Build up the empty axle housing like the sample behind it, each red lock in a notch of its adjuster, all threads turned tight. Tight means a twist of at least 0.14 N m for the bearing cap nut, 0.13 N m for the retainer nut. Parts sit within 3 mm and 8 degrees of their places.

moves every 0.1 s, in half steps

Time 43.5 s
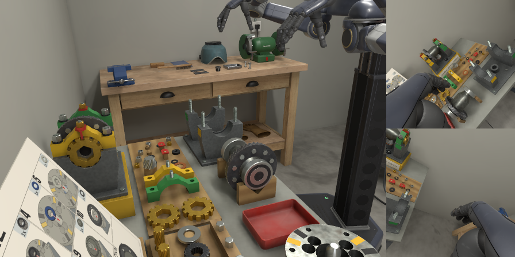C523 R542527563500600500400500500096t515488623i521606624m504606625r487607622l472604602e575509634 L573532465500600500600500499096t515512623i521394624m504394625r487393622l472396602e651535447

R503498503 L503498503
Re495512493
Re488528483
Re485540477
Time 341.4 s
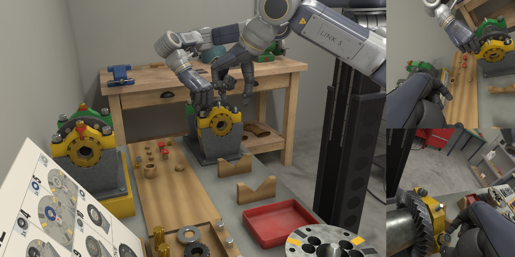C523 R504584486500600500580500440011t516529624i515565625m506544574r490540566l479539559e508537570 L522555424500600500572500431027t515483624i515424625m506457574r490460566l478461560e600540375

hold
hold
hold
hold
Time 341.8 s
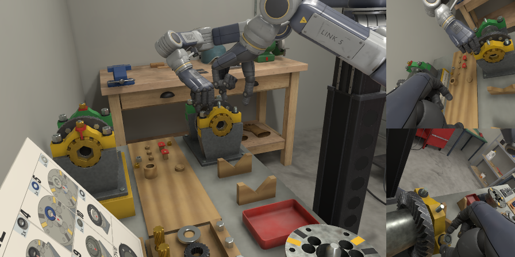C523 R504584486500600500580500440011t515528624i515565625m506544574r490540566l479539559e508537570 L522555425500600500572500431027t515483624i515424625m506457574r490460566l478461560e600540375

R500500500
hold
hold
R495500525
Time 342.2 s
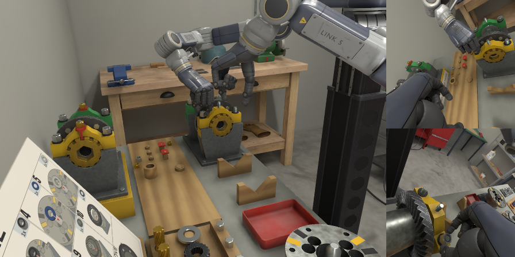C523 R504584486500600500580500440011t515528624i515565625m506544574r490540566l479539559e508537570 L522555425500600500572500431027t515483624i515424625m506457574r490460566l478461560e600540375

R487500538
R481500505
R484502463i500493499e486492457
R504502449i500491499e486490454
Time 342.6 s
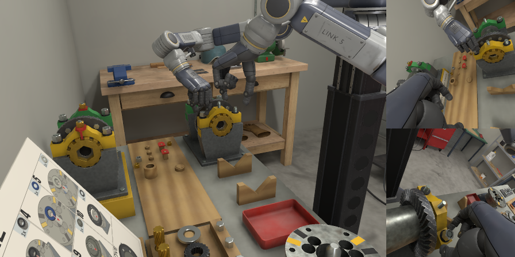C523 R502584486500600500580500441014t515528624i515571626m506544574r490540566l479539559e508537569 L523555425500600500572500431027t515483624i515424625m506457574r490460566l478461560e600540375

R529500462i500491499
R537498505i500498500
R526498550i500501500
R496498561i500502500
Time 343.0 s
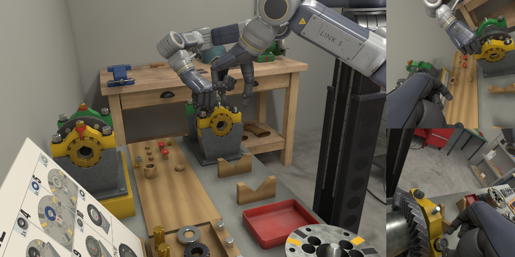C523 R506584486499600500580501440015t510524625i515564625m506544574r490540566l479539559e508538571 L522555424500600500572500431027t515483624i515424625m506457574r490460566l478461560e600540375

R471498544t507505500
R467500496t502502500e493492481
R479500454e484492450
R501500439t499500500e486494452
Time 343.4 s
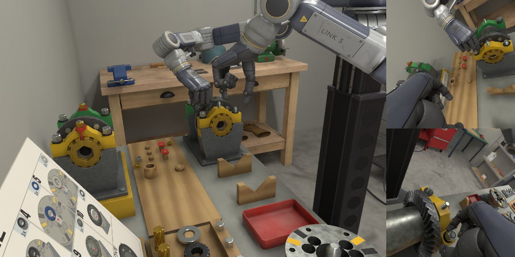C523 R503584488501600500581499441014t516529625i517571627m506544574r490540566l479539559e508537569 L523554426500600499572500431027t515483624i515424625m506457574r490460566l478461560e600540375

R525502454e493500474
R536500504e504504517
R524498549e513502547
R497498563
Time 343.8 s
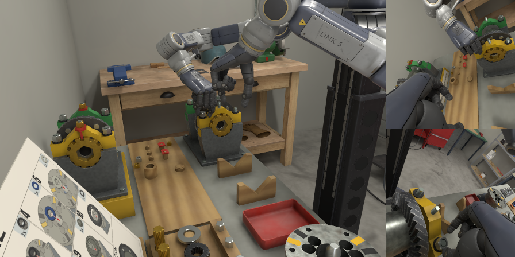C523 R506584485500600500580500440015t509525625i515566625m506544574r490540566l479539559e508537571 L522555424500600500572500431027t515483624i515424625m506457574r490460566l478461560e600540375

R473498548t508504500
R467500502t503502500
R477500462t501500500i502485498
R505500450t499500500i501488498e487496456
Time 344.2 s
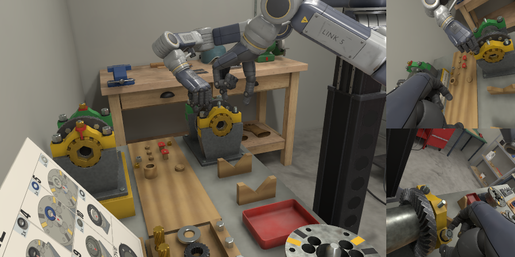C523 R502584488500600500580500440015t516529625i515573626m506544574r490540566l479539559e508538569 L523555425500600500572500431027t515483624i515424625m506457574r490460566l478461560e600540375

R532500464i501490498e494496476
R538500508i500499500e504502517
R524498549i500502501e513504544
R497498560i500503501e514506543
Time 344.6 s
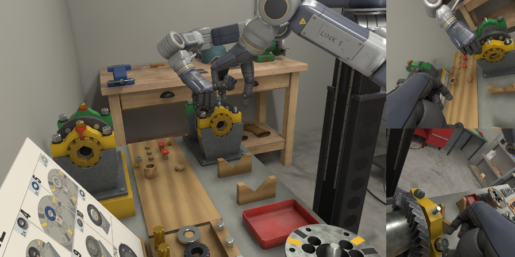C523 R506584486499600500580501440014t509524625i515564625m506544574r490540566l479539559e508537571 L522555424500600500572500431027t515483624i515424625m506457574r490460566l478461560e600540375

R471498544t507505499e506500518
R466500498e494498482
R477502455t501500500i499500500e484494450
R501500439i499499499
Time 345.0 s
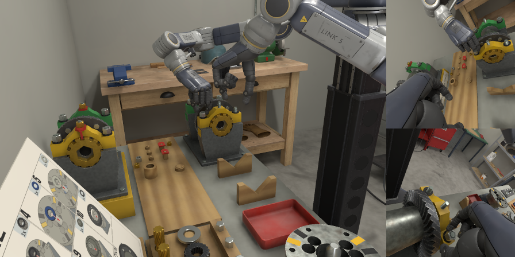C523 R502584487501600500581499441013t516529624i517571627m506544574r490540566l479539559e508537569 L523554426500600499572500431027t515483624i515424625m506457574r490460566l478461560e600540375

R525502454t499499500i499493498
R536500504i499497499
R529498550i499500500
R513496553
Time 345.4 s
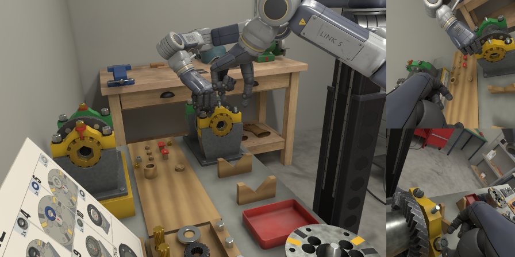C523 R506585485500600500580501440015t509524624i515565625m506544574r490540566l479539559e508538571 L522555424500600500572500431027t515483624i515424625m506457574r490460566l478461560e600540375

R501498530t507505500e504496517
R489500501t503503500
R485502487501494498500t501501500i501495499
R489500488500476500500i501494499
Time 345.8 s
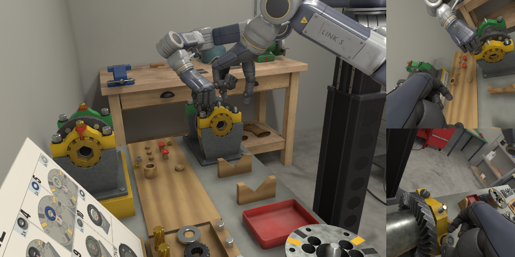C523 R505584487500600500580500440012t516529624i515568626m506544574r490540566l479539559e508538570 L522555425500600500572500431027t515483624i515424625m506457574r490460566l478461560e600540375

R497500497500456500500t499500500i500498500
R502498501500446500500e486486444
R503498503500450500500i500501500
R502498501500470500500
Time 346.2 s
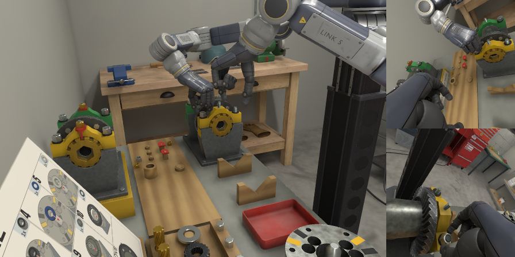C523 R504584486501600500595499469011t515529624i515565625m506544574r490540566l479539559e506536560 L522555425500600500572500431027t515483624i515424625m506457574r490460566l478461560e600540375

hold
R500498503500498500500
hold
hold
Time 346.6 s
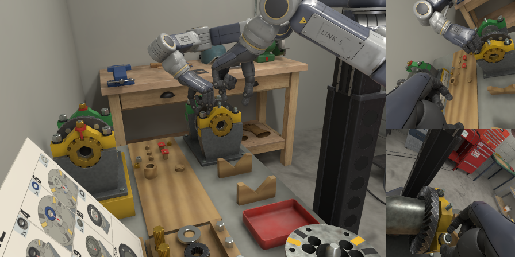C523 R504584486501600500598499478011t515529624i515565625m506544574r490540566l479539559e505535558 L522555425500600500572500431027t515483624i515424625m506457574r490460566l478461560e600540375

R504500501502510501500t500504500i500497500
R504500501502520501500t500505500i500496500
R502500501499516502500i500496500
Rt500499500i500498500
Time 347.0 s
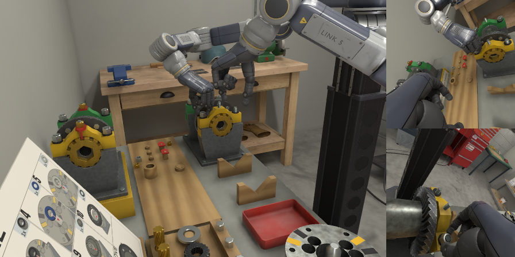C523 R504584486500600500595500469007t515531625i515563625m506544574r490540566l479539559e506536561 L522555425500600500572500431027t515483624i515424625m506457574r490460566l478461560e600540375

Rt501511497i501489497m500499499r500500499l500500499
Rt503523491i504478491m500500497r500500497l500500497
R500498503500502500500t504532486i506470486m500500497
R502498504500504500500m500500497r500500497l501501497
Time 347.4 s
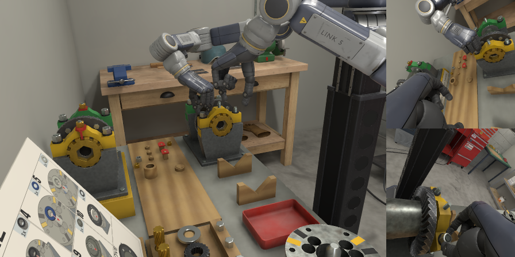C523 R504584486500600500595500468004t515534624i516561625m506544571r490540563l479539557e506536561 L522555425500600500572500431027t515483624i515424625m506457574r490460566l478461560e600540375

R503498503500510500500m500500497r500500497
R503498503500518500500i506471486m500500497l501501498
R502498501500524500500m500500497r500500497l500500498e505500522
R502498501500526500500
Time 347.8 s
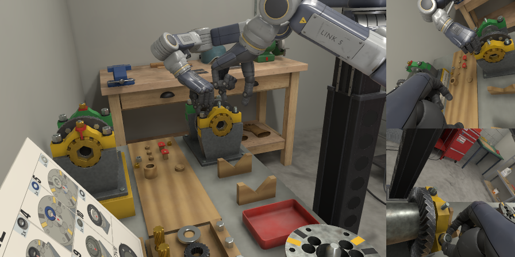C523 R504584486500600500591500459004t514534624i515561625m507544568r490540561l479540555e507537565 L522555425500600500572500431027t515483624i515424625m506457574r490460566l478461560e600540375

R502498501500526500500m500500497r500501497l500500498
R502498501500526500500
R502498501499520502500m500500497l500501498
R502498501499514502500
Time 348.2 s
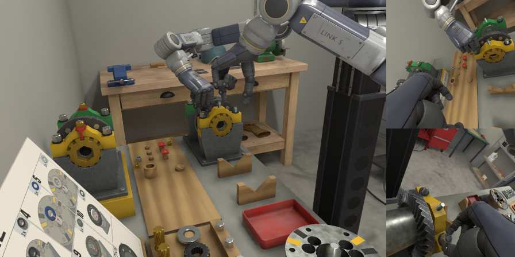C523 R504584486500600500581500441004t514534624i515561625m507544565r490541557l479540552e508538569 L522555425500600500572500431027t515483624i515424625m506457574r490460566l478461560e600540375

R502498501500512500500m500501498r500501499l500501499e502496510
R502498501500510500500
R502498501500510500500
R502498501500510500500t507530486r499501499
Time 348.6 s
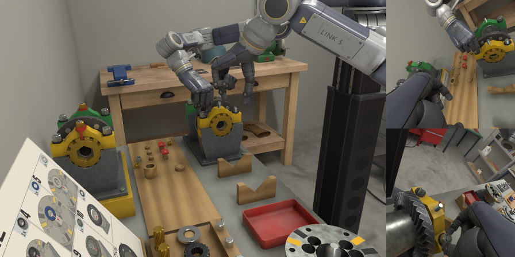C523 R504584486500600500576500435004t513534624i515561625m507545563r490542557l478541551e509538572 L522555425500600500572500431027t515483624i515424625m506457574r490460566l478461560e600540375

R502498501500512500500
R502498501499512502500
R502498501499510502500
R502498501500510500500
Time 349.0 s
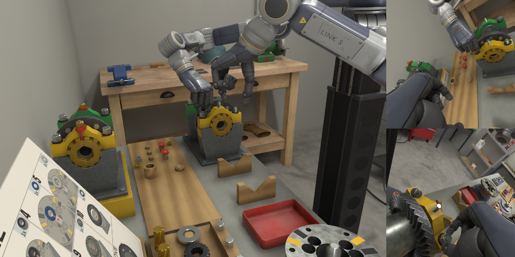C523 R504584486500600500570500429004t514534624i515561625m507545563r490542556l478541551e510538574 L522555425500600500572500431027t515483624i515424625m506457574r490460566l478461560e600540375

R502498501500510500500
R502498501500510500500
R502498501500512500500
R502498501500512500500e502494510
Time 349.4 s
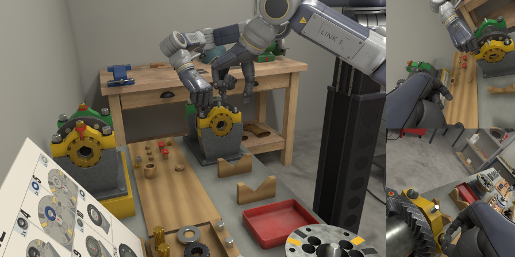C523 R504584486500600500564500423004t515534624i515561625m507545563r490542556l478541551e511539576 L522555425500600500572500431027t515483624i515424625m506457574r490460566l478461560e600540375

R503498503500510500500
R503498503500510500500
R502498501500510500500
R502498501499510502500
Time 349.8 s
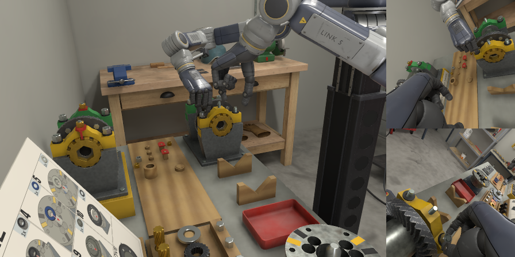C523 R504584486500600500558500419004t514534624i515561625m507545563r490542556l478541551e511538578 L522555425500600500572500431027t515483624i515424625m506457574r490460566l478461560e600540375

hold
R502498501500502500500
hold
hold
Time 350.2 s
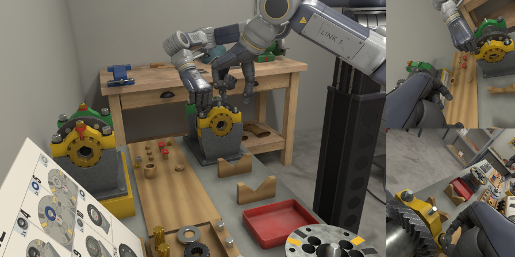C523 R504584486500600500556500417004t514534624i515561625m507545563r490542556l478541551e512538579 L522555425500600500572500431027t515483624i515424625m506457574r490460566l478461560e600540375

Rt503516495i503484495
Rt499500500i500499500
Rt500499500i500501500
Rt500498500i499502500
Rt501497499i500503499
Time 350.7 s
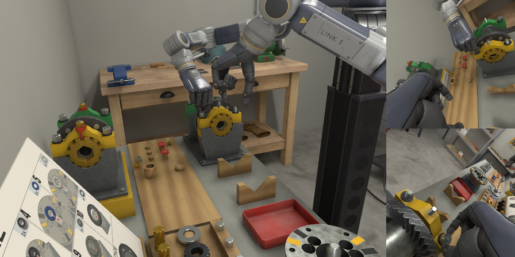C523 R504584486500600500556500417009t514531624i515564625m507545563r490542556l478541551e512538579 L522555425500600500572500431027t515483624i515424625m506457574r490460566l478461560e600540375

hold
Rt500497500m500500501r500500501
Ri500500501m500499505r500498503l501498503
Rt500499501m500499506r500498506l501498505
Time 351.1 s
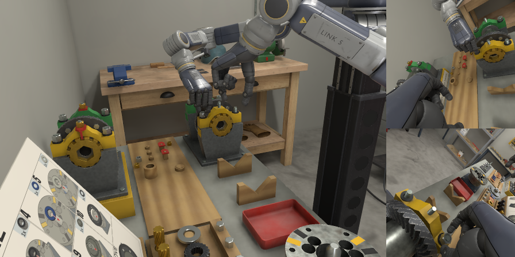C523 R504584486500600500556500417012t514528624i515566625m507544566r490541558l479540553e511538578 L522555425500600500572500431027t515483624i515424625m506457574r490460566l478461560e600540375

Ri499500500r500499504
Rt501500500r500500502
Rm499500502r500500502l500500502
hold
R501498514500494500500t500503500i500498500m500500505r500500504l500500503
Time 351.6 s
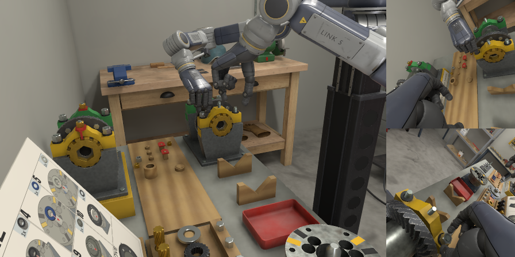C523 R504584486500600500556500417012t515528624i515566625m506544570r490540563l478539557e511538578 L522555425500600500572500431027t515483624i515424625m506457574r490460566l478461560e600540375

R499496538500484500500t500507499i501493499m500500503r500500501l501500501
R491496526500476500500t500501500i500498500m500500503r500500502l501500502
R477500486500472500500t501496501i501495499e478490451
R483500458500472500500t502493502i501493499l500500501
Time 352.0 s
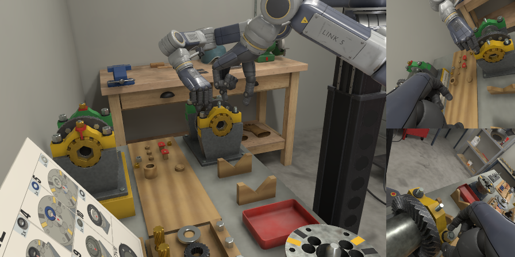C523 R503584488501600499569499427011t515531624i515571626m506544574r490540566l479539559e510538575 L523555425500600500572500431027t515483624i515424625m506457574r490460566l478461560e600540375

R514500452502474501500t500497501i500492499m500500501
R537500481502478501500
R535498529499484502500i499500500
R512498557i500501500e512502541
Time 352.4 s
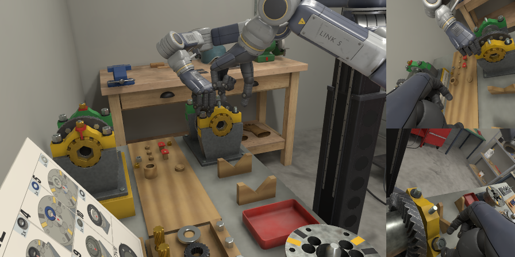C523 R506584484499600500580500439014t509524625i515564625m506543574r490540566l479539560e508538570 L522555424500600500572500431027t515483624i515424625m506457574r490460566l478461560e600540375

R484500557t507505499e509496530
R467500522500500500500t504504499i500501500
R469500472
R490500443
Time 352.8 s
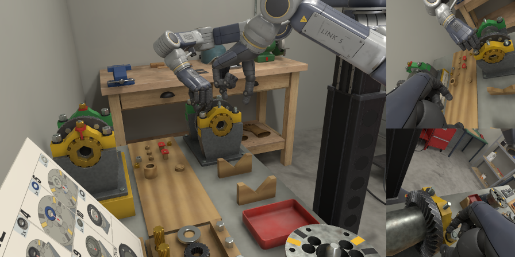C523 R503584490501600501581500442010t516529624i518565626m506544574r490540566l479539560e508537571 L523554426500600499572500431027t515483624i515424625m506457574r490460566l478461560e600540375

R512500435t500499500
R527502468t499499500i497497499e498498493
R532500524e509500533
R522496552e514504548
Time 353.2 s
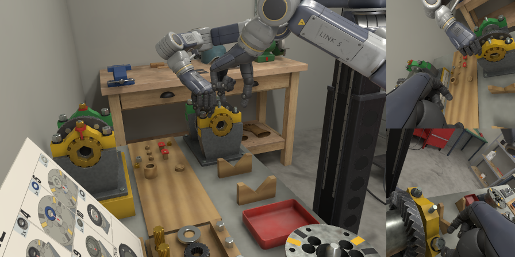C523 R506584482500600500581500441013t512526624i515566625m506544574r490540566l479539560e508537569 L521555424500600500572500431027t515483624i515424625m506457574r490460566l478461560e600540375

R509496546t507502501e510504529
R495498519t508505500e502502504
R485502493t503502500e492498478
R484502484501488498500t500501500i501493499e488496464
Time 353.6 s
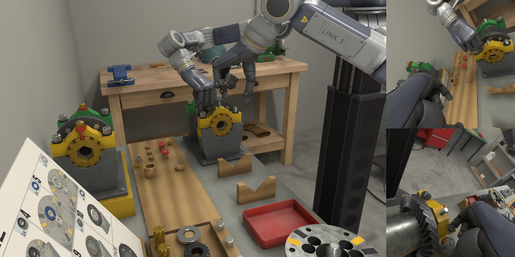C523 R506584488500600499580500440013t516529624i514569626m506544574r490540566l479539560e509537572 L523555425500600500572500431027t515483624i515424625m506457574r490460566l478461560e600540375

R491500490501464498500t499500500e486492452
R498498499500450500500i500499500e485490443
R503498503499446502500
R503498503499458502500
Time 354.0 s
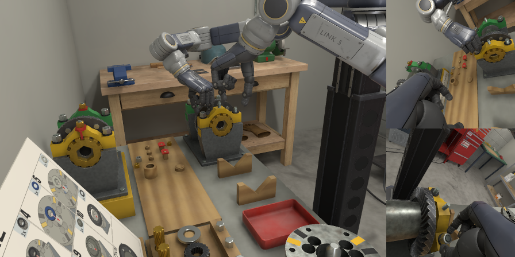C523 R504584486501600499595499469011t516529624i515565625m506544574r490540566l479539560e506536561 L522555425500600500572500431027t515483624i515424625m506457574r490460566l478461560e600540375

R503498503502480501500
hold
R502500501500500500500
hold
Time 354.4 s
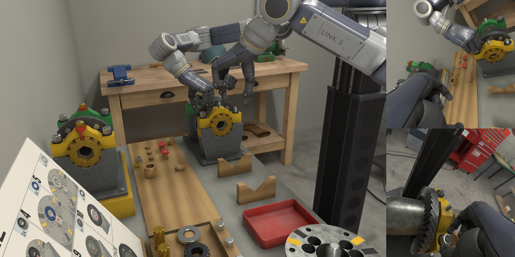C523 R504584486500600500598500478011t516529624i515565625m506544574r490540566l479539560e505535559 L522555425500600500572500431027t515483624i515424625m506457574r490460566l478461560e600540375

R503500503500506500500
R503500503500514500500
R502500501500520500500
R500500503500524500500e503500521
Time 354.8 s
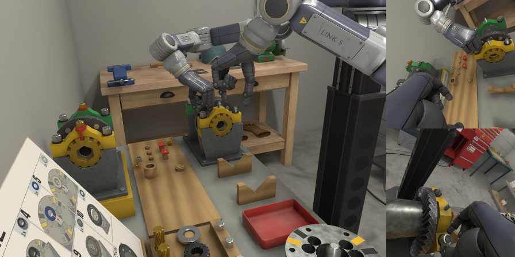C523 R504584486500600500595500470011t516529624i515565625m506544574r490540566l479539560e506536561 L522555425500600500572500431027t515483624i515424625m506457574r490460566l478461560e600540375

R500500503500524500500
R502498501500520500500
R502498501499512502500
hold
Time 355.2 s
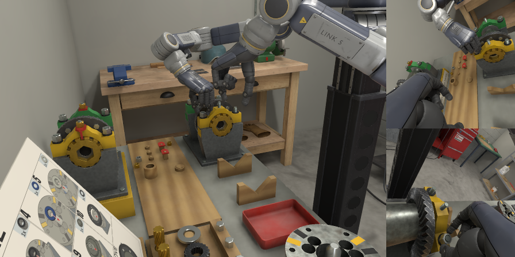C523 R504584486500600500590500457011t516529624i515565625m506544574r490540566l479539560e507536565 L522555425500600500572500431027t515483624i515424625m506457574r490460566l478461560e600540375

hold
hold
Rt500505500i501495500
hold
Rt499505500i500497500
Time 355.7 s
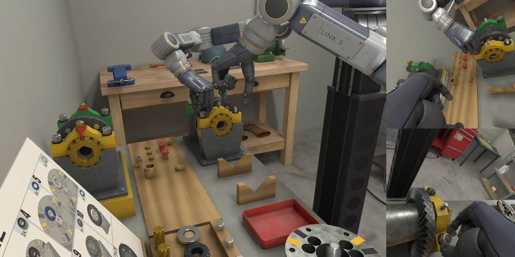C523 R504584486500600500590500456007t516531625i515563626m506544574r490540566l479539560e507537565 L522555425500600500572500431027t515483624i515424625m506457574r490460566l478461560e600540375

Rt500505498i501494498
Rt502517494i503482494m500500497r500500498l500500498
R502500501t503528488i505472487r500500497l501500497
R502500501500502500500t503531486i505468485m500500497r500500497
Rm500500497r500500497l501501497
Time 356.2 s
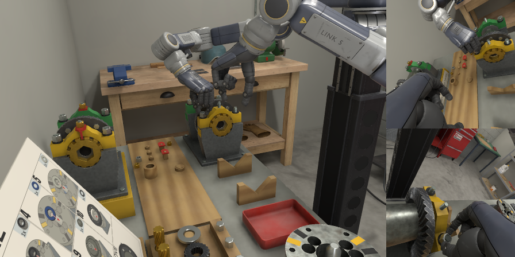C523 R504584486500600500589500455004t516534624i517561625m506544571r490540563l479539557e507537565 L522555425500600500572500431027t515483624i515424625m506457574r490460566l478461560e600540375

R503498503500506500500m500500497r500500497
R503498503500510500500i505469485m500500497r500500497l500500498
R503500503500512500500t504530486m500500497r500501497l500500498
R503500503500512500500
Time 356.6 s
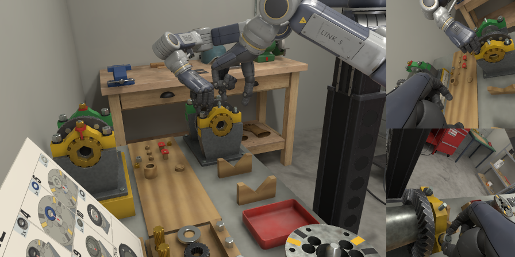C523 R504584486500600500586500449004t514533624i516561625m507544567r490541559l479540554e507537567 L522555425500600500572500431027t515483624i515424625m506457574r490460566l478461560e600540375

R502498501500514500500i506470485m500500497r500501497l500501498
R502498501500514500500
R502498501499514502500m500500497r500501498l500501498e503496513
R500498500499512502500
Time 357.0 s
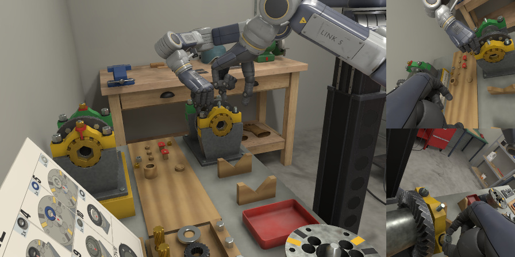C523 R504584486500600500580500440004t512533624i516561625m507544564r490542556l478541551e508537570 L522555425500600500572500431027t515483624i515424625m506457574r490460566l478461560e600540375

R500498500500512500500
R500500500500512500500t508531486i506470486m500501499r499501499l500501500
R500500500500512500500
R500498500499512502500
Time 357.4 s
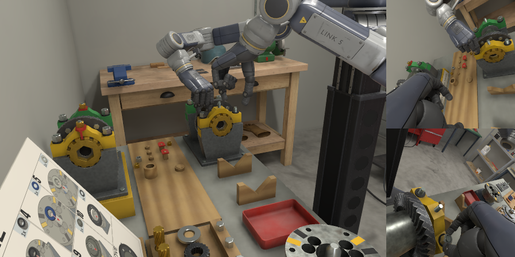C523 R505584486500600500575500434004t511534624i516561625m507545563r489543556l478542551e509538572 L522555425500600500572500431027t515483624i515424625m506457574r490460566l478461560e600540375

R500498500499510502500
R500500500500510500500t511531486
R500500500500512500500
R500498500500512500500
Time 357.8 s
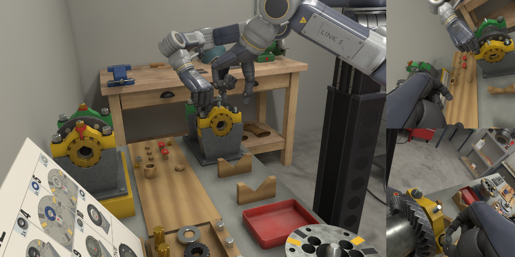C523 R505584486500600500570500428004t511533624i516560625m507545563r489543556l478542551e510538574 L522555425500600500572500431027t515483624i515424625m506457574r490460566l478461560e600540375

R500498500500512500500
R500500500499512502500
R500500500499512502500t513531486i505471486e504498511
R497498500500512500500
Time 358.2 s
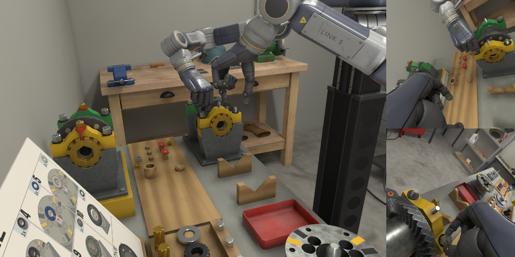C523 R505584486500600500565500424004t510533624i516560625m507545563r489543556l478542551e511538576 L522555425500600500572500431027t515483624i515424625m506457574r490460566l478461560e600540375

R498500499500512500500
R500500500499512502500t515531486
R499498502500512500500
R499500502500512500500
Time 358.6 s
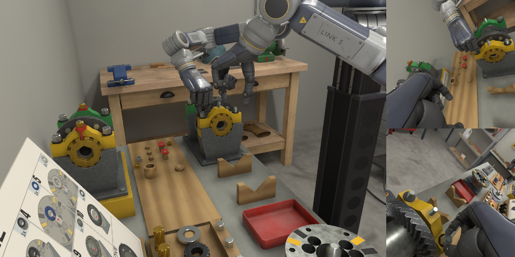C523 R505584486501600500558500418004t510533624i517560625m507545563r489543556l478542551e511538578 L522555425500600500572500431027t515483624i515424625m506457574r490460566l478461560e600540375

hold
Rt516532485
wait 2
Rt509517495i501485495
Rt499500500i500499500
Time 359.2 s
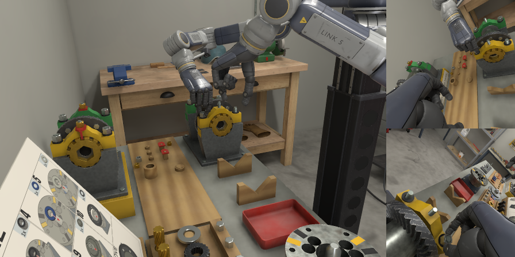C523 R505584486500600500556500417004t510533624i517560625m507545563r489543556l478542551e512538579 L522555425500600500572500431027t515483624i515424625m506457574r490460566l478461560e600540375

Rt500499500i500501500
Rt501498500i500502500
Rt501497500i500503500
Rt502495500i499503499m500499503r500499502l500499501
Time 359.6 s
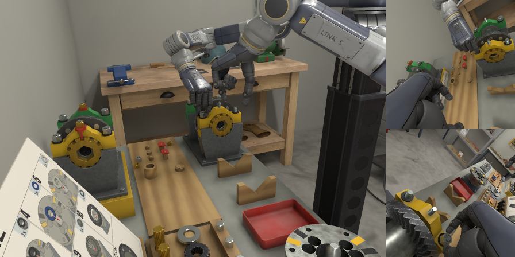C523 R504584486500600500556500417010t510530624i517565626m507545563r489543556l478542551e512538579 L522555425500600500572500431027t515483624i515424625m506457574r490460566l478461560e600540375

R502498501t503496500i499503499m500499507r501497503l501498505
Rt503498500i498503499m500498507r500498506l501499503
Rt503500500i499501500m500500506r500499504l501498503
Ri499499500m500500502l501498503
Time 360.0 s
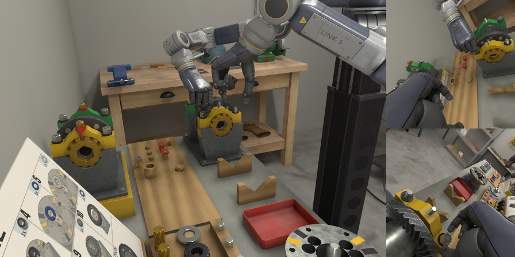C523 R504584486500600500556500417013t514527624i515568625m507543571r490540561l478539556e512538579 L522555425500600500572500431027t515483624i515424625m506457574r490460566l478461560e600540375

Rm500500502r500500502
Rm499500502r500500502
Rr500500502l500500502
R502488501t500498500i500502500m500500502r500500502
R502468501m500501502r500500502e496480499
